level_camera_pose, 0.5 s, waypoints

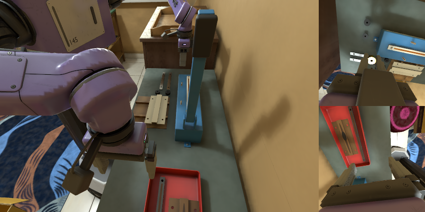R -81 328 171, 0 100 0, -99 0 12, 94. L 99 393 749, 0 100 1, -10 1 -100, 23. Base. Camera 524, -3 67 74, 100 4 0
R480582293500600500401500512094 L525598437500600501490501400023 B500500500

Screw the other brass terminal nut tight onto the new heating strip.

L530599422500600500577500436019
